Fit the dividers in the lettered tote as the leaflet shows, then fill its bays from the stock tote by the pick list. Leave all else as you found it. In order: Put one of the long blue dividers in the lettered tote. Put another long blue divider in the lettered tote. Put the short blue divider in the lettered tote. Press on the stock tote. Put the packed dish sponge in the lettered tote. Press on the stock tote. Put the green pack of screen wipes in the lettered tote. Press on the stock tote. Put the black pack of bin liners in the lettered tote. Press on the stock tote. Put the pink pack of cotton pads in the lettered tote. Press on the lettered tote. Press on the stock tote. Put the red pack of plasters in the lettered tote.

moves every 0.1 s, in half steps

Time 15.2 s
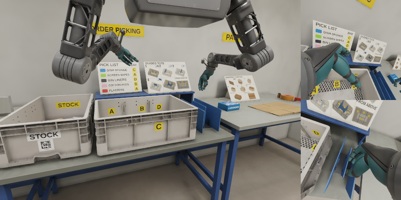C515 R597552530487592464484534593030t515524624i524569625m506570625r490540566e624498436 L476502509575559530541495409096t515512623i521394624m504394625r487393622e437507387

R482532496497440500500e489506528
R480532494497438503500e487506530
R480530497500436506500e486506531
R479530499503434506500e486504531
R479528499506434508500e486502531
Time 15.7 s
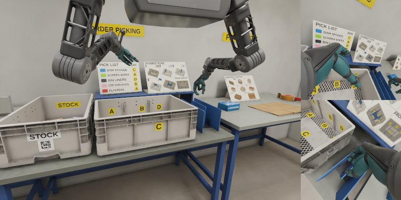C515 R593560529507592462435533568030t515524624i524569625m506570625r490540566e621499443 L476502509575559530541495409096t515512623i521394624m504394625r487393622e437507387

R479526501507436510500e487502530
R480524503509438511500e487502530
R480522506510440513500e487500530
R480520509513442516500e487500530
R480518509513444516500e487500527
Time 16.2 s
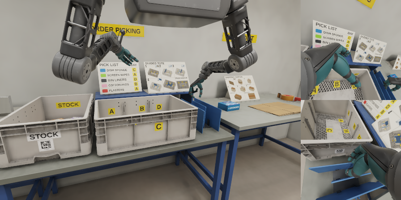C515 R588566531512597477405518526030t515524624i524569625m506570625r490540566e617500451 L476502509575559530541495409096t515512623i521394624m504394625r487393622e437507387

R480516509514450514500e489498525
R480512509514454514500e489498523
R483510509514458514500
R484510507513464513500
R489508509511470511500
